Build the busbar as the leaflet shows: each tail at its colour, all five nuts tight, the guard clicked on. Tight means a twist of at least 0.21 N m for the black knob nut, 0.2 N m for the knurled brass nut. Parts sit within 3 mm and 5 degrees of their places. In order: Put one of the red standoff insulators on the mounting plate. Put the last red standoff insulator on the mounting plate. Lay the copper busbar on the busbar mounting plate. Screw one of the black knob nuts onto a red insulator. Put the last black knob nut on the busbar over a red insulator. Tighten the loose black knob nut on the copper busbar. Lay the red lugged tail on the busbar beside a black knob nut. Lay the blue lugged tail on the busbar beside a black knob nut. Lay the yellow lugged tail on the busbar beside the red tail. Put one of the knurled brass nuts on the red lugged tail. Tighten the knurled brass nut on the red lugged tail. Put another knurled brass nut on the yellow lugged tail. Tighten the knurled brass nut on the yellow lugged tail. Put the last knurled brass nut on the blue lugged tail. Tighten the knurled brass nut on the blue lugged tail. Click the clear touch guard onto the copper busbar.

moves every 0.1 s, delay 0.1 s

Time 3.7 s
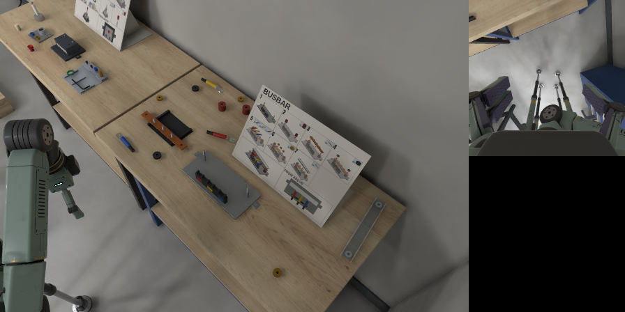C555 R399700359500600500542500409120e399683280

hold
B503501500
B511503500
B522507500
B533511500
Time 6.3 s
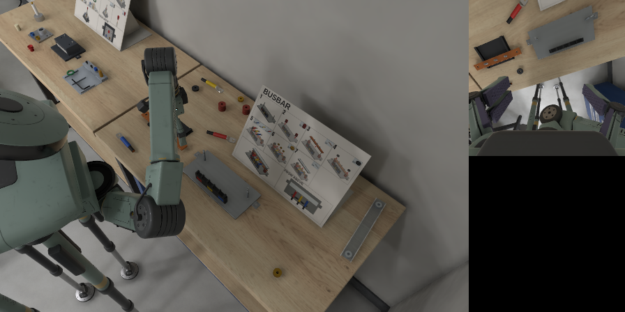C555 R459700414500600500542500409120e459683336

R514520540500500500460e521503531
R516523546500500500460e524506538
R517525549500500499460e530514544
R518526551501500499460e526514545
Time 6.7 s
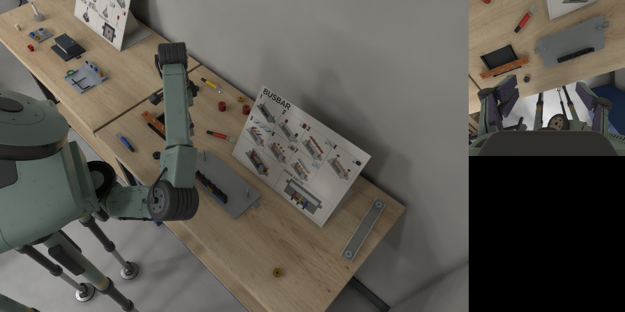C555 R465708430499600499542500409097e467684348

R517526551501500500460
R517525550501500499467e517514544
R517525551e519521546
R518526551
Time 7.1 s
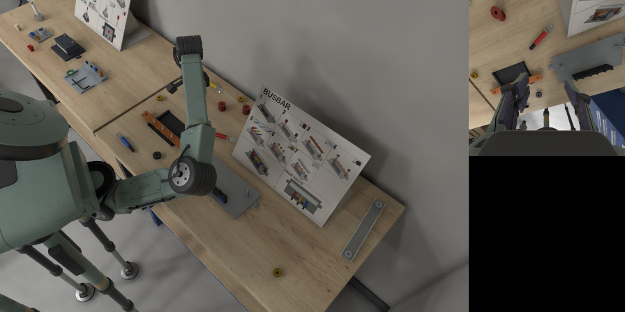C555 R473719452500600499542499409061e477690368

R518526551
R517526551
R518527551
R518527551
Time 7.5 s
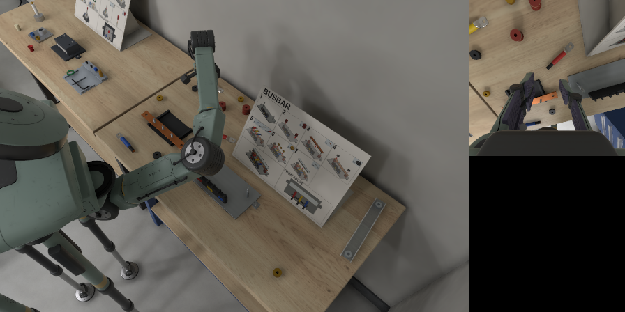C555 R481732476500600499542499409046e481698393

R517528549
R516531546
R514534539
R510535529
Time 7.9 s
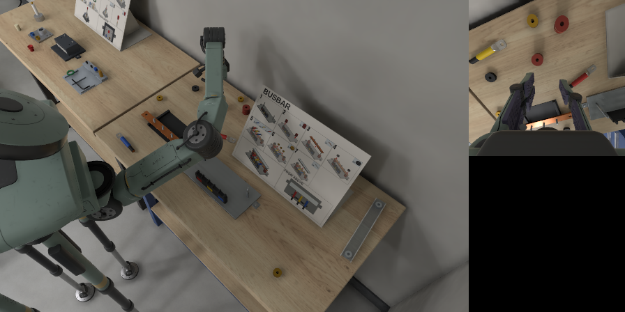C555 R488743494500600499542499409046e480704408

R506530517
R503522507
R501511501501500500500
hold
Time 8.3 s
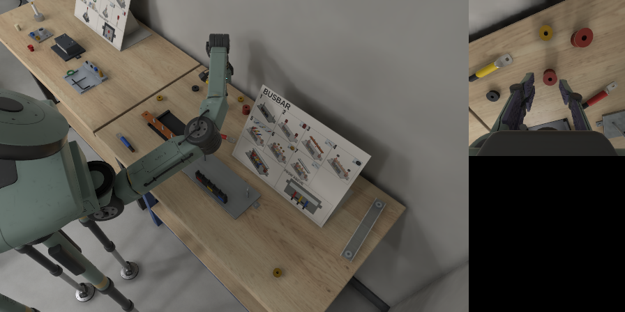C555 R491755503500600499542499409046e479711415

hold
hold
hold
R500509497
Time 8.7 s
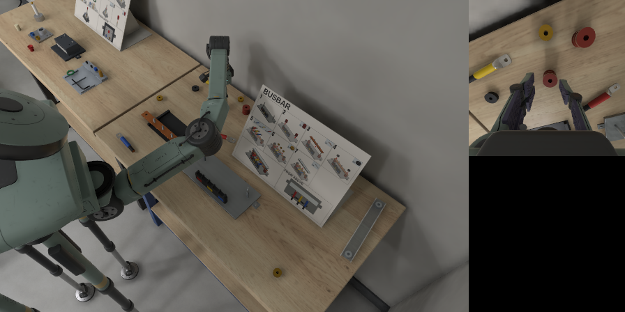C555 R491756503500600500542500409046e480711415

R500519494
R501522495
R501518498
R500511500
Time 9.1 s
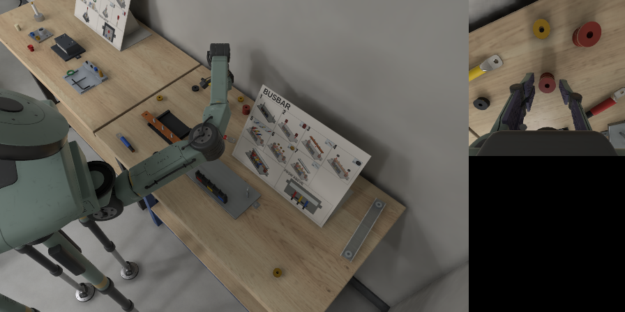C555 R491764501500600500542500409046e482715412

R500504500
hold
hold
R500500500500500500473
hold
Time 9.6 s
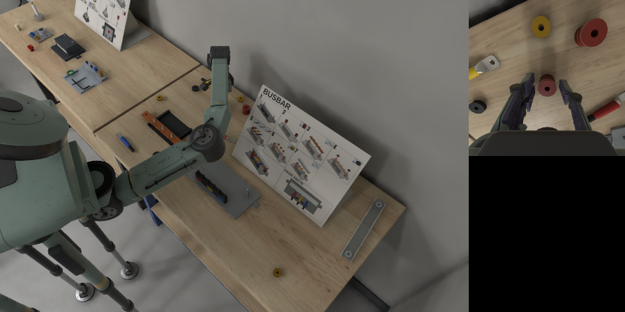C555 R491765501500600500542500409046e482715412

hold
hold
hold
hold
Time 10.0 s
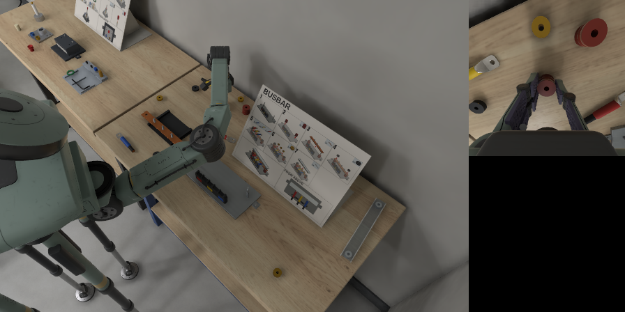C555 R491765501500600500542500409030e482715412

hold
hold
R500497500
R500484500
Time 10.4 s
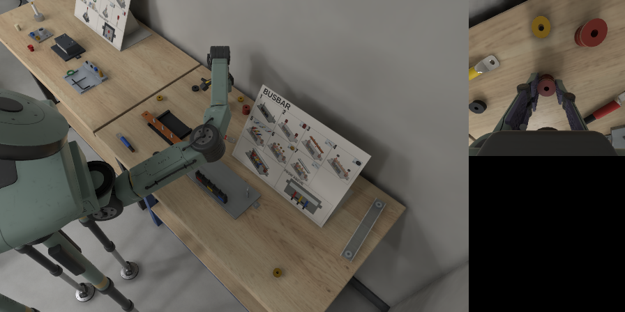C555 R491765501500600500542500409030e482715412

R500470498
R500457490
R501454479
R502464463500501500500
